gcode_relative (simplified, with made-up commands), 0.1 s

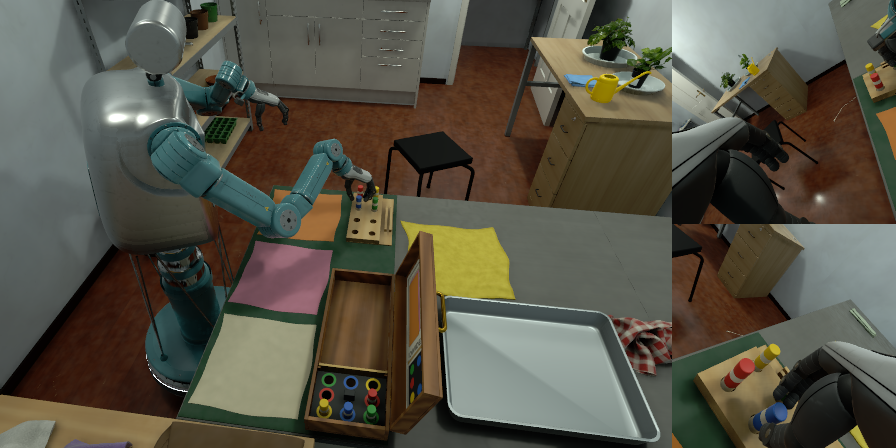R 599 -148 70, 0 1 -100, 95 -32 0, 28, tips 15 25 124, 21 68 125, 4 68 125. L 426 173 227, 9 0 -100, -100 4 -9, 70, tips 15 -4 125, 21 -89 126, 4 -89 125. Base. Camera 32 -1121 927, 34 68 -66, 90 -44 0

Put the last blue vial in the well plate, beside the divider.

T1 G91 G1 X0.0 Y-0.1 Z-0.4 A0.0 B0.0 C0.0 S28.0
T2 G91 G1 X0.0 Y0.0 Z0.0 A0.0 B0.0 C0.0 S70.0
